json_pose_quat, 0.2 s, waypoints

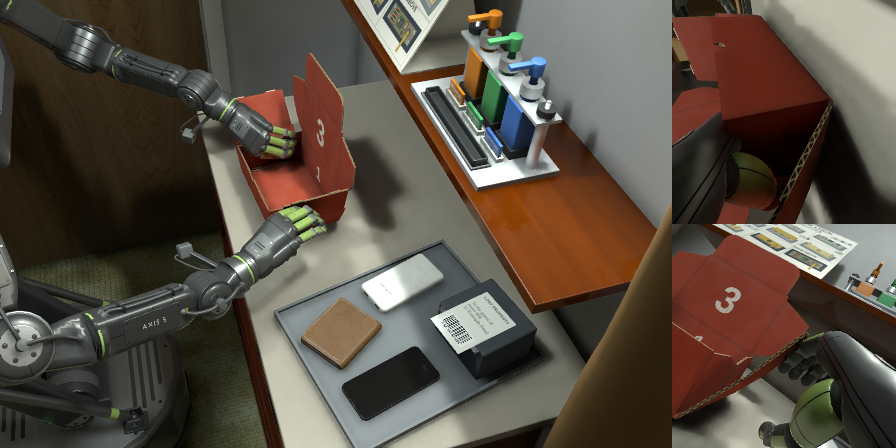R 536 -241 880, 67 39 -62, 55 29 78, 56, tips 15 11 124, 21 82 125, 4 82 125, -13 82 121, -28 85 109. L 578 46 833, 81 6 -58, -8 100 0, 0, tips 16 -36 125, 21 -49 125, 4 -50 124, -13 -49 121, -28 -49 109. Base. Camera 351 -1050 1781, 21 66 -72, 96 -29 1
{"right": {"position": [0.536, -0.241, 0.880], "rotation": [0.210, 0.460, 0.775, 0.379], "gripper": 0.056, "thumb": [0.015, 0.011, 0.124], "index": [0.021, 0.082, 0.125], "middle": [0.004, 0.082, 0.125], "ring": [-0.013, 0.082, 0.121], "little": [-0.028, 0.085, 0.109]}, "left": {"position": [0.578, 0.046, 0.833], "rotation": [0.457, -0.035, 0.888, 0.017], "gripper": 0.000, "thumb": [0.016, -0.036, 0.125], "index": [0.021, -0.049, 0.125], "middle": [0.004, -0.050, 0.124], "ring": [-0.013, -0.049, 0.121], "little": [-0.028, -0.049, 0.109]}, "base": [0.000, 0.000, 0.000]}

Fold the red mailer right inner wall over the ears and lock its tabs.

{"right": {"position": [0.557, -0.213, 0.893], "rotation": [0.242, 0.394, 0.791, 0.400], "gripper": 0.055, "little": [-0.028, 0.084, 0.109]}, "left": {"position": [0.576, 0.048, 0.825], "rotation": [0.452, -0.038, 0.891, 0.021], "thumb": [0.022, -0.052, 0.119], "index": [0.020, -0.041, 0.122], "middle": [0.004, -0.048, 0.123], "ring": [-0.012, -0.046, 0.121]}, "base": [0.000, 0.000, -0.001]}
